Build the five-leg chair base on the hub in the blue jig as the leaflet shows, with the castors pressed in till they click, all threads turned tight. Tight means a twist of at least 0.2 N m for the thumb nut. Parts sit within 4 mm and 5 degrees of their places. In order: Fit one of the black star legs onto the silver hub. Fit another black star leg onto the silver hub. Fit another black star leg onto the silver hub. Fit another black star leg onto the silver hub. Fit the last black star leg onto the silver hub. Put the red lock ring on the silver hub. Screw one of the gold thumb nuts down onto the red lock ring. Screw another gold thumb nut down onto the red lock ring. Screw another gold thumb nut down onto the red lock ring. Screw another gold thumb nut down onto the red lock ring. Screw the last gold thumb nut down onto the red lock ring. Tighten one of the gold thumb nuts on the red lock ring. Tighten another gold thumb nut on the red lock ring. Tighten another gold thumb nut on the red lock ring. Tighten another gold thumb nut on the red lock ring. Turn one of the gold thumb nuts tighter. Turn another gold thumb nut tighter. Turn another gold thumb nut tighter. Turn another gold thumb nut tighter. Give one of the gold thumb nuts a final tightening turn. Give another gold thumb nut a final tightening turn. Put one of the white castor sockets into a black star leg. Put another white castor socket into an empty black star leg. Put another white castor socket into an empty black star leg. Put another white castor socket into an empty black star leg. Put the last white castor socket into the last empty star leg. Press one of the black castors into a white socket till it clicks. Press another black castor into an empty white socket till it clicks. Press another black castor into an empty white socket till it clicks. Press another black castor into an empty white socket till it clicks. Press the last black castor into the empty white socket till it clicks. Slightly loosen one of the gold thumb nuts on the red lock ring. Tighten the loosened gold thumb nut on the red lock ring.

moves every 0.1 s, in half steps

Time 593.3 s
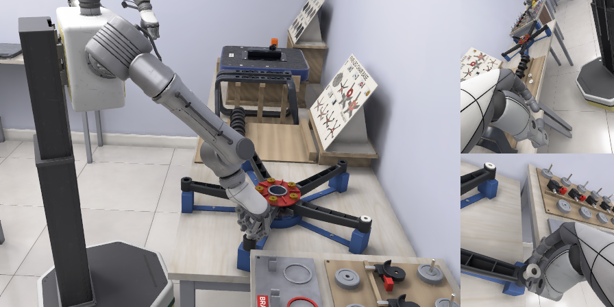C527 R520670486494599513585512448019t516532634i526567635m507566635r489547560e447553476 L411625779500600500447500585004t517464622i519434624m507453580r489457571e336551752

R496506507484498491500t494517495i497489497m500493497
R496506507486500492500t495520493i497488496m499492496
R496506507488500493500t495522492i497487495m499491495
R497506505490500497500t495522492m499491496
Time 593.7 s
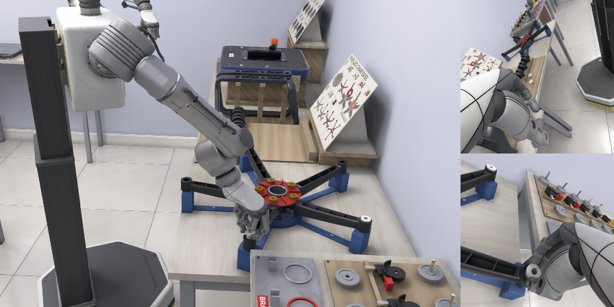C527 R520672487500600503585502448018t516532634i526567635m507566634r489547560e448554476 L411625779500600500447500585004t517464622i519434624m507453580r489457571e336551752

R499506502t495522493
R498504499498500499500t494519494i498489496m500493498
R498500499t493514496i498491497m501495499
Rt493515495
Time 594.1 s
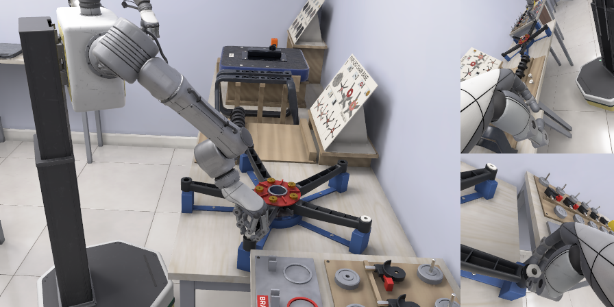C527 R520673487500600500585500448018t515532634i526567635m506566635r489547560e450554476 L411625779500600500447500585004t517464622i519434624m507453580r489457571e336551752

Rt493515495
Rt494515495
Rt497508498i499495499m500497499
Rt500500501i500499500m499500500
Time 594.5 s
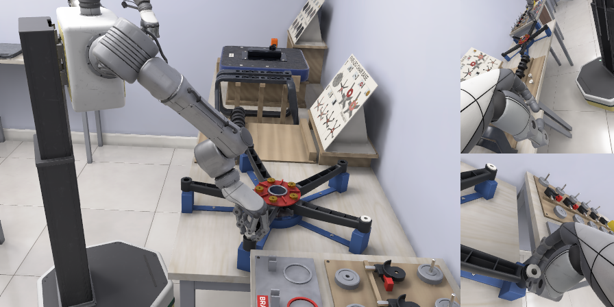C527 R520673487500600500585500448019t515531634i526567635m507566635r489547560e450554476 L411625779500600500447500585004t517464622i519434624m507453580r489457571e336551752

R497496501t500499500i500501500m500501500
hold
Rt500500499i500501500m501501500
R498498499t500499500i500501500m500502500
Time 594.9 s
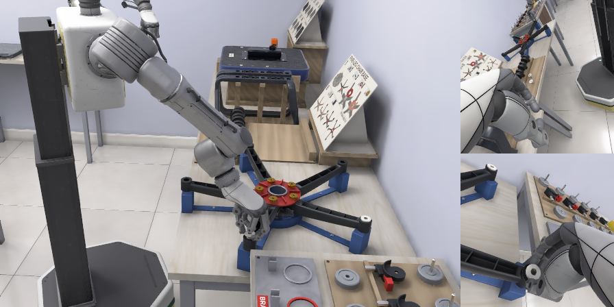C527 R520672487500600500585500448022t515529634i526569635m507567635r489547560e449554476 L411625779500600500447500585004t517464622i519434624m507453580r489457571e336551752

Rt499495500i500505500m500506500
R498496499t499493500i499509500m500512500r500498505
R500488504t499495500i500507500m500509500
R503472515500498500500t500499500i500504500m500504500r500499506
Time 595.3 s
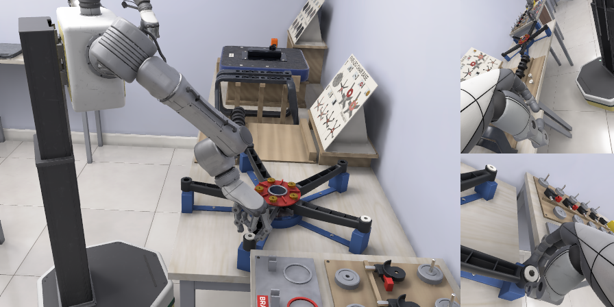C527 R520671487500600500585500448037t514523634i526577635m507578635r489545564e449554476 L411625779500600500447500585004t517464622i519434624m507453580r489457571e336551752

R511470538500492500500r500499506
R520482571500488500500r500499505
R529496593500484500500r500498504
R533500602500482500500r500499502
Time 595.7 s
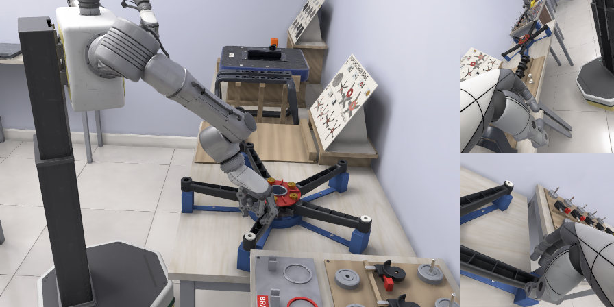C527 R524667501500600500589500455037t514524634i526577635m507577635r489544570e453554477 L411625779500600500447500585004t517464622i519434624m507453580r489457571e336551752

R534500603500480500500
R532498604502480501500
R530498603502482501500
R529498601500482500500
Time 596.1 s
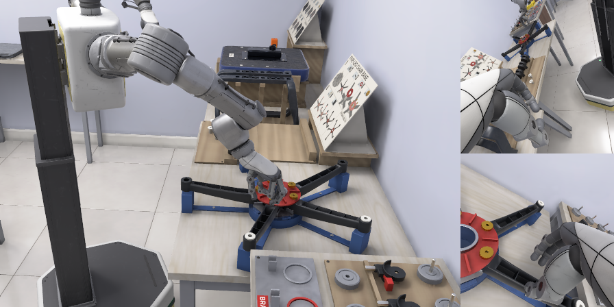C527 R532667523500600500595500468037t514524634i526577635m507577635r489543571e467557482 L411625779500600500447500585004t517464622i519434624m507453580r489457571e336551752

R531500601501480498500e577512542
R532500604501480498500e579510548
R532498604500482500500
R524498605500482500500
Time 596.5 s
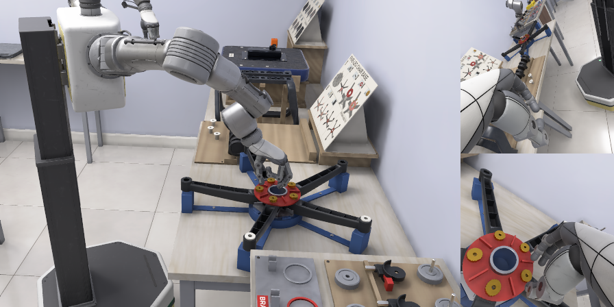C527 R539668546500600500598500481037t514524634i526577635m507577635r489543571e483560491 L411625779500600500447500585004t517464622i519434624m507453580r489457571e336551752

R520498605501480498500
R515498606503480499500
R507498607502480501500e563510564
R500498607500480500500e562508570
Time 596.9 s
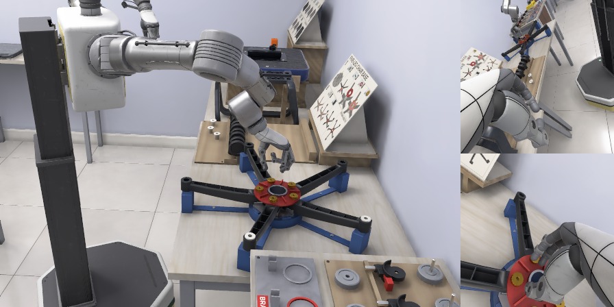C527 R542667569500600501600500496037t514524634i526577635m507577635r489543571e497563504 L411625779500600500447500585004t517464622i519434624m507453580r489457571e335551752

R491498607501480498500e555510569
R485498606501480498500e552512572
R477500604500478500500
R471500603502478501500
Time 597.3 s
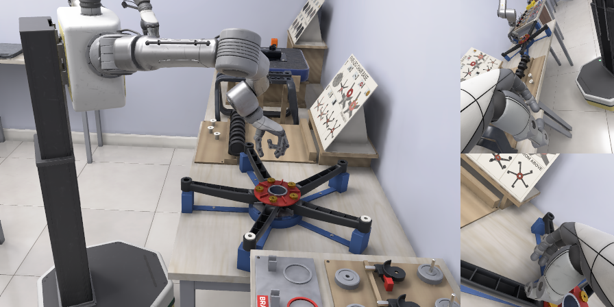C527 R539667593500600500599500512037t514524634i526577635m507577635r489543571e509565519 L411625779500600500447500585004t517464622i519434624m507453580r489457571e335551752

R463498601502480501500
R458498598501480498500
R452498595501480498500e532512584
R450498596502482501500e529508589
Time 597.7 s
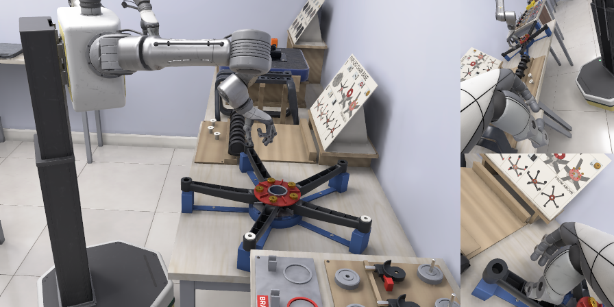C527 R532667612500600500597500525037t514524634i526577635m507577635r489543571e516568536 L411625779500600500447500585004t517464622i519434624m507453580r489457571e335551752

R450498596502482501500
R451498594502480501500
R449500593500480500500
R449498593500480500500
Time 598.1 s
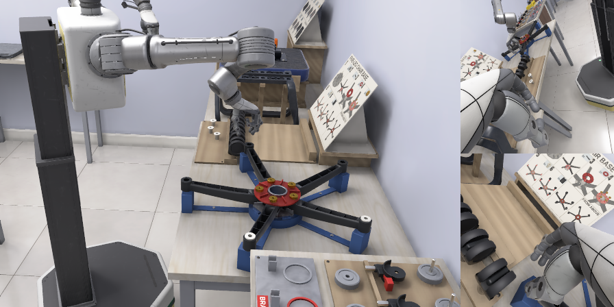C527 R520667635500600500592500540037t514524634i526577635m507577635r489543571e521570555 L411625779500600500447500585004t517464622i519434624m507453580r489457571e335551752

R449498593502480501500
R448498595502480501500
R450498596503482499500
R451498594503482499500e491508595
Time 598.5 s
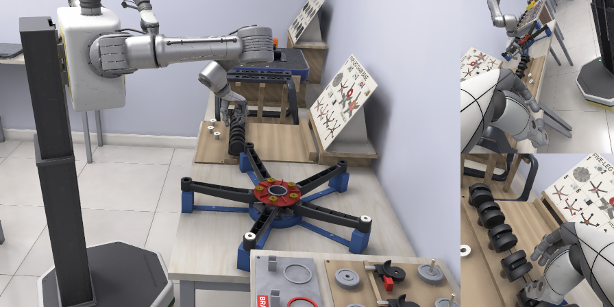C527 R509667656500600500585500552037t514524634i526577635m507577635r489543571e521573574 L411625779500600500447500585004t517464622i519434624m507453580r489457571e335551752

R449498593502480501500e487506591 Le505502503
R449500593500480500500
R453512586501482498500
R459526574503484499500
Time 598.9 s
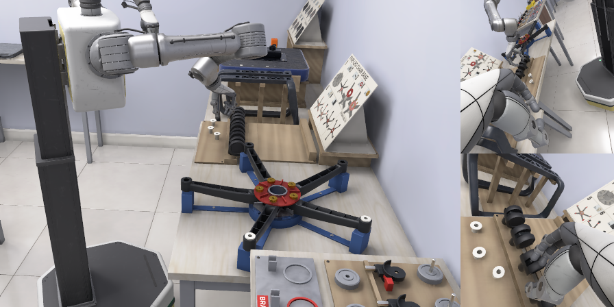C527 R499668677500600499577500564037t514524634i526577635m507577635r489543571e517575594 L411625779500600500447500585004t517464622i519434624m507453580r489457571e335551752

R470546550502488501500
R484558525
R493556508503498499500
R498544499
